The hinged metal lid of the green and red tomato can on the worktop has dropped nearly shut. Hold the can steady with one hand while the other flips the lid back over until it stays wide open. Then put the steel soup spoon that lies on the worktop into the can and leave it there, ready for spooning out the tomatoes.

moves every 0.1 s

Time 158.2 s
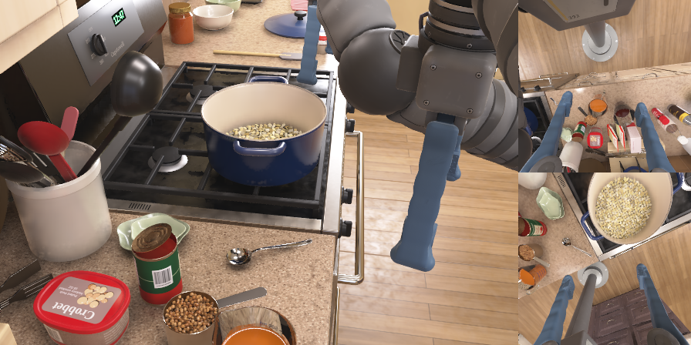C535 R533597467500600500544500590124e541565391 L544580343500600500457500410124e548541264

R500500500500500500497
R498502498499500501500 L496502502501498499500
R495504495498501502494 L491506505502494497497
R491507492496502503500 L482512510503489495500
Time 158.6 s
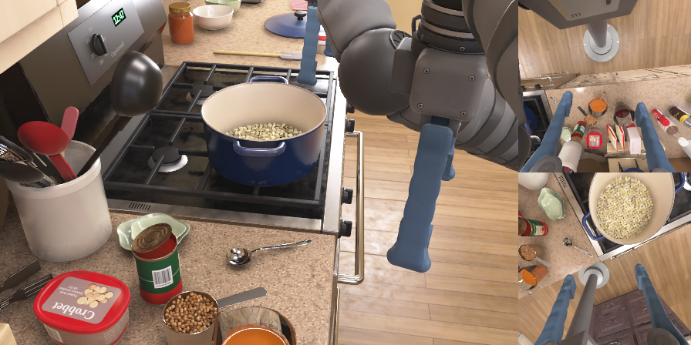C535 R532598466499600499544501590118e541565391 L543581344502600501460502409124e547541264

R487510489494503505494 L475517515505485493500
R483512486492504506500 L469521518506482491495
R480514483491504508494e502496496 L465523520507479490496
R478516481490505509500e504493494 L463525522507478490500
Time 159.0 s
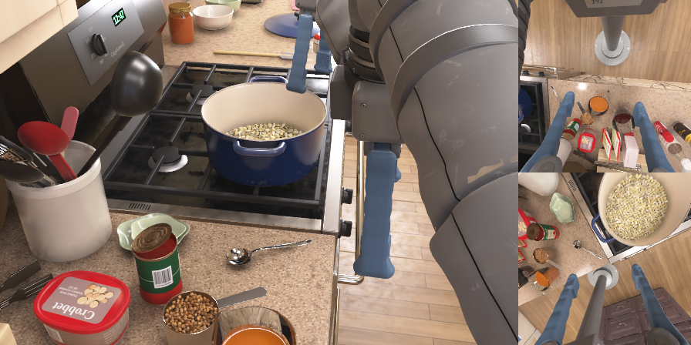C535 R527602462492599491547512587106e541565390 L534587350510599508479511403117e541548266

R477517480489505509495e505492494 L462525522507478490500
R476518479489505509500e503495495 L462525522507478490500
R475518479488505509494e502498495 L462525522507477490496
R475518478488505510500e501499495 L462525522507477490500
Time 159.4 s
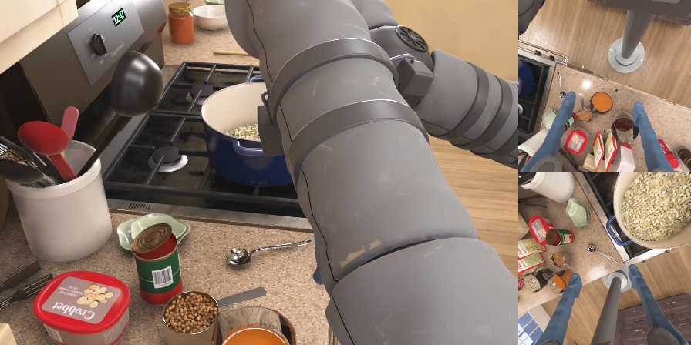C535 R519607455482596480550527582095e542564388 L522595357518596519504518402113e534558269

R476518479488506510494e501499495 L462525523507477490500
R476518479489506510500e502498495 L462525523508477490500
R476518479489506510494e502498495 L461525523508477490496
R475518478489505510500e501499495 L461525522508477490500
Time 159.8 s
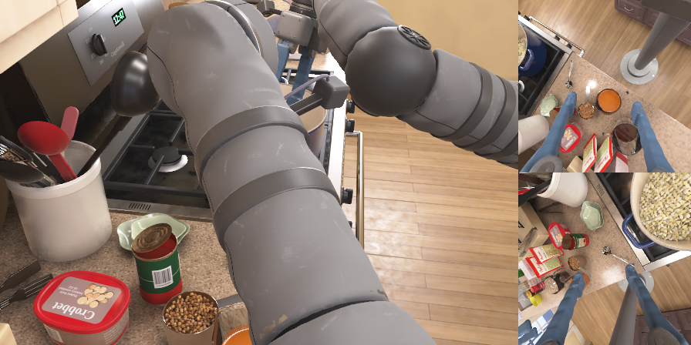C535 R512613449470591470551542575083e542563386 L510603364523592532530524408109e529569271

R475517479489505510495e501500496 L461525522507477490500
R475517479488505509500e499503496 L461525522507477490500
R476517479488506509494e498505496 L461525523507477490496
R476518479488506509500e498506496 L461524523508477490500
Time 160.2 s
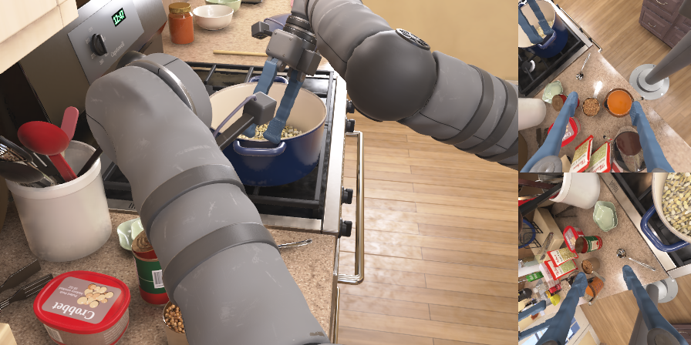C535 R504618442460583461550556566072e542564385 L498610371524587544555525420105e526578275

R476518479489506510494e499504496 L460524522508477490500
R475518479489505510500e499503496 L460525522508477490500
R475517479489505510494e499503497 L460525522507477490497
R476517479489505509500e499503498 L460525522507477490500
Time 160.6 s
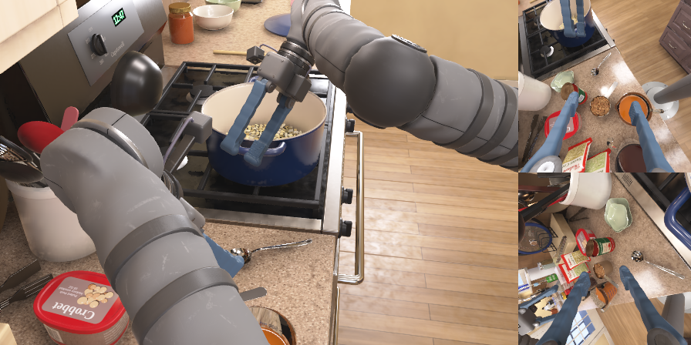C535 R496624436449573454547568556061e541565384 L485618378521580556575523438102e524588279

R476517480489506509495e499503498 L461525523507477490500
R476517480488506510500e498506498 L460524522507477490500
R476517480488506510494e497508498 L461524522508477491496
R476517480488505510500e497508499 L463525523507477491500
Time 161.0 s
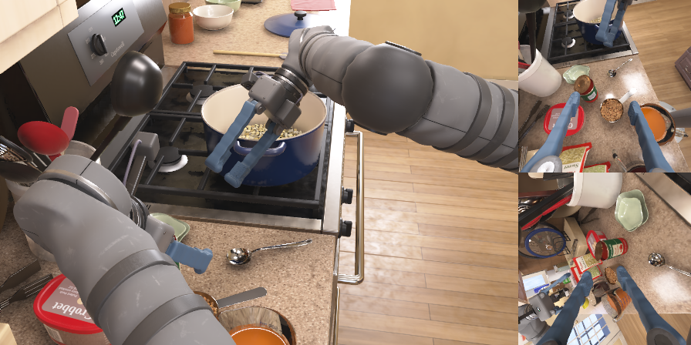C535 R489629429439561449543579543050e541567383 L473626385515573566590518460098e523595285

R476517480489505509495e498505500 L467528524508477490500
R477516481489505509500e498506500 L473530526507477490500
R478515482490505508497e496510498 L480533528508477490500
R481514484491505508500 L486533528507477491500
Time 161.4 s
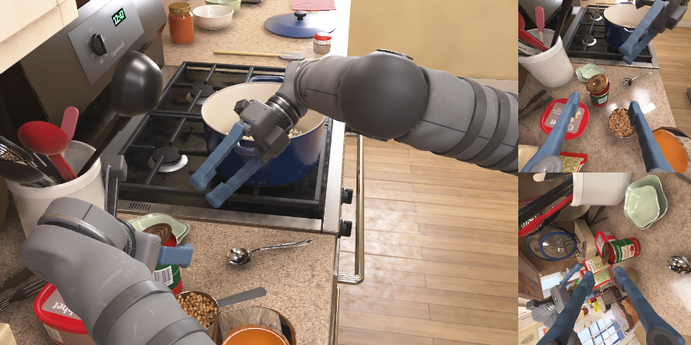C535 R482634423431548446537587532042e540569383 L465635393506567574598509484098e523604290

R484512486493504507500 L491533528507479491500
R487510489494503506500 L495528524506482492500
R490507491495503504500 L498523520505486494500
R493505494496502503500 L499515513503490496500
